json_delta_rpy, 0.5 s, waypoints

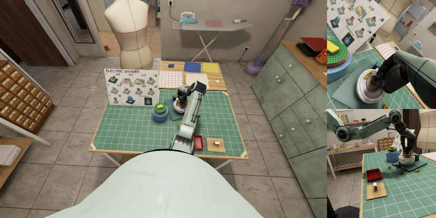R 734 -108 995, 0 0 -100, 93 36 0, 11, tips 20 40 148, 31 70 150, 9 70 149, -13 49 75. Camera 103 3 1750, 58 3 -81, 5 -100 0

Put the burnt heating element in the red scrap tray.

{"arm": {"position": {"x": -43.0, "y": -11.6, "z": 50.1}, "rotation": {"roll": 0.2, "pitch": 0.0, "yaw": -1.9}, "grip": 0.00, "thumb": {"thumb_x": 1.9, "thumb_y": 16.9, "thumb_z": -5.5}, "index": {"index_x": -1.1, "index_y": -9.0, "index_z": -3.0}, "middle": {"middle_x": -0.5, "middle_y": -7.6, "middle_z": -3.5}, "ring": {"ring_x": 0.0, "ring_y": 1.2, "ring_z": -5.8}}}
